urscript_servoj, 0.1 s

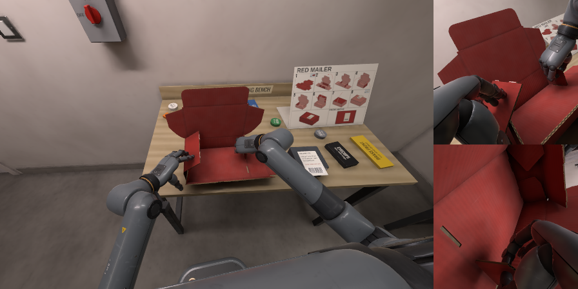R joints 2 38 -21 116 39 -55 -56, 555 -213 40, 54 -22 -81, 26 96 -8, 0, tips 18 32 106, 24 47 106, 6 45 63, -14 43 57. L joints -20 11 -27 133 20 -48 -3, 451 49 94, 28 -42 -86, -81 38 -45, 96, tips 17 13 122, 29 -107 123, 6 -107 125, -18 -107 121. Torso joints 668. Base. Head -10 50. Camera 123 -12 619, 64 -11 -76, -17 -98 0
servoj([0.0399, 0.6550, -0.3581, 2.0240, 0.6725, -0.9632, -0.9849]) # right
rq_move(255) # right
set_thumb([0.018, 0.032, 0.106]) # right
set_index([0.024, 0.047, 0.106]) # right
set_middle([0.006, 0.045, 0.063]) # right
set_ring([-0.014, 0.043, 0.057]) # right
servoj([-0.3441, 0.1895, -0.4669, 2.3258, 0.3411, -0.8438, -0.0587]) # left
rq_move(0) # left
set_thumb([0.017, 0.013, 0.122]) # left
set_index([0.029, -0.107, 0.123]) # left
set_middle([0.006, -0.107, 0.125]) # left
set_ring([-0.018, -0.107, 0.121]) # left
set_torso([0.668])
set_base([0.000, 0.000, 0.0000])
set_head([-0.1747, 0.8715])

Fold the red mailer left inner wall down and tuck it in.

servoj([0.0463, 0.6516, -0.3710, 1.9966, 0.6752, -0.9593, -0.9955]) # right
set_thumb([0.021, 0.051, 0.096]) # right
set_index([0.023, 0.029, 0.091]) # right
set_ring([-0.013, 0.043, 0.057]) # right
servoj([-0.4380, 0.1179, -0.5689, 2.2860, 0.0794, -0.6876, 0.1036]) # left
set_index([0.029, -0.109, 0.122]) # left
set_middle([0.006, -0.106, 0.125]) # left
set_torso([0.667])
set_base([0.000, 0.000, -0.0006])
set_head([-0.1732, 0.8711])
